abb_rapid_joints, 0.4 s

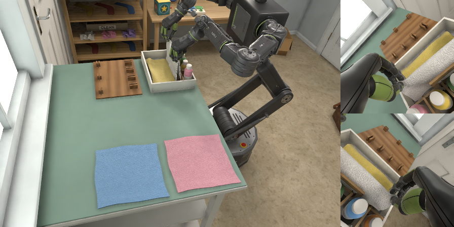R joints 85 42 -77 124 57 -87 69, 451 -102 958, 0 0 -100, 98 18 0, 0, tips 17 42 123, 24 56 125, 5 54 124, -10 43 56, -22 42 51. L joints 93 43 -86 124 60 -82 73, 455 105 959, 1 0 -100, -99 16 -1, 0, tips 17 -43 122, 23 -58 125, 5 -54 124, -10 -43 56, -22 -42 51. Torso joints 360. Base. Camera 809 1176 1682, -22 -68 -70, -97 24 7
T_ROB_R: MoveAbsJ [85.1,42.2,-77.0,124.3,57.3,-87.3,69.2], vmax, fine, tool0;
T_ROB_R: g_MoveTo 0.0;
T_ROB_R: Set_thumb [16.6,41.6,123.1];
T_ROB_R: Set_index [24.1,56.4,125.4];
T_ROB_R: Set_middle [5.0,54.0,124.3];
T_ROB_R: Set_ring [-10.1,43.2,55.7];
T_ROB_R: Set_little [-22.0,41.6,50.7];
T_ROB_L: MoveAbsJ [93.5,43.1,-86.3,123.6,59.7,-82.0,72.7], vmax, fine, tool0;
T_ROB_L: g_MoveTo 0.0;
T_ROB_L: Set_thumb [16.8,-43.4,122.1];
T_ROB_L: Set_index [22.6,-57.5,125.2];
T_ROB_L: Set_middle [5.3,-54.3,123.7];
T_ROB_L: Set_ring [-10.0,-42.8,56.1];
T_ROB_L: Set_little [-22.1,-41.6,50.8];
Set_torso [359.9];
Set_base [0.0,0.0,0.0];

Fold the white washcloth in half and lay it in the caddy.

T_ROB_R: MoveAbsJ [83.4,42.2,-78.0,123.7,55.0,-85.9,69.1], vmax, fine, tool0;
T_ROB_R: Set_thumb [18.7,65.3,111.8];
T_ROB_R: Set_index [20.8,41.7,119.4];
T_ROB_R: Set_middle [5.0,43.7,119.0];
T_ROB_R: Set_ring [-10.3,42.7,56.1];
T_ROB_R: Set_little [-21.6,41.5,50.7];
T_ROB_L: MoveAbsJ [91.6,42.9,-87.4,122.9,57.4,-80.7,72.8], vmax, fine, tool0;
T_ROB_L: Set_thumb [18.2,-64.2,112.0];
T_ROB_L: Set_index [20.9,-43.8,120.0];
T_ROB_L: Set_middle [5.4,-45.7,119.5];
T_ROB_L: Set_ring [-10.1,-43.4,56.8];
T_ROB_L: Set_little [-21.4,-41.9,51.4];
Set_base [0.0,0.1,0.0];
